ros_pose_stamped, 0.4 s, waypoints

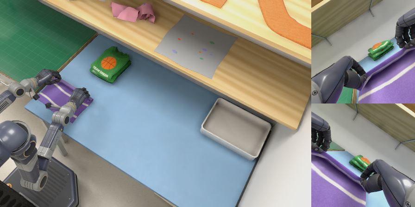R 519 -74 855, 56 17 -81, 80 12 58, 0, tips 13 47 121, 16 61 126, 4 58 125, -12 53 122, -27 54 109. L 521 102 854, 56 -17 -81, -80 11 -58, 0, tips 17 -46 121, 16 -60 126, 4 -57 125, -12 -52 121, -28 -54 109. Base. Camera -28 -826 2224, 46 24 -86, 54 -84 6
right_pose: {position: {x: 0.5193, y: -0.0742, z: 0.8546}, orientation: {x: 0.613, y: 0.727, z: 0.257, w: 0.170}}
right_gripper: {position: 0.0000}
right_thumb: {thumb_x: 0.0127, thumb_y: 0.0466, thumb_z: 0.1206}
right_index: {index_x: 0.0164, index_y: 0.0614, index_z: 0.1259}
right_middle: {middle_x: 0.0038, middle_y: 0.0584, middle_z: 0.1254}
right_ring: {ring_x: -0.0120, ring_y: 0.0525, ring_z: 0.1217}
right_little: {little_x: -0.0274, little_y: 0.0536, little_z: 0.1091}
left_pose: {position: {x: 0.5207, y: 0.1019, z: 0.8538}, orientation: {x: -0.613, y: 0.727, z: -0.260, w: 0.168}}
left_gripper: {position: 0.0000}
left_thumb: {thumb_x: 0.0173, thumb_y: -0.0461, thumb_z: 0.1210}
left_index: {index_x: 0.0159, index_y: -0.0604, index_z: 0.1256}
left_middle: {middle_x: 0.0044, middle_y: -0.0568, middle_z: 0.1247}
left_ring: {ring_x: -0.0125, ring_y: -0.0518, ring_z: 0.1215}
left_little: {little_x: -0.0280, little_y: -0.0537, little_z: 0.1095}
base: {forward: 0.0000, left: 0.0000, turn_left: 0.000}

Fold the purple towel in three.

right_pose: {position: {x: 0.5027, y: -0.0742, z: 0.8416}, orientation: {x: 0.601, y: 0.715, z: 0.295, w: 0.200}}
right_thumb: {thumb_x: 0.0194, thumb_y: 0.0718, thumb_z: 0.1067}
right_index: {index_x: 0.0193, index_y: 0.0385, index_z: 0.1164}
right_middle: {middle_x: 0.0047, middle_y: 0.0470, middle_z: 0.1200}
right_ring: {ring_x: -0.0120, ring_y: 0.0531, ring_z: 0.1216}
right_little: {little_x: -0.0273, little_y: 0.0540, little_z: 0.1091}
left_pose: {position: {x: 0.5041, y: 0.1021, z: 0.8410}, orientation: {x: -0.600, y: 0.714, z: -0.298, w: 0.201}}
left_thumb: {thumb_x: 0.0197, thumb_y: -0.0712, thumb_z: 0.1062}
left_index: {index_x: 0.0196, index_y: -0.0390, index_z: 0.1165}
left_middle: {middle_x: 0.0046, middle_y: -0.0473, middle_z: 0.1203}
left_ring: {ring_x: -0.0125, ring_y: -0.0524, ring_z: 0.1215}
left_little: {little_x: -0.0279, little_y: -0.0542, little_z: 0.1095}
base: {forward: -0.0004, left: 0.0005, turn_left: 0.000}
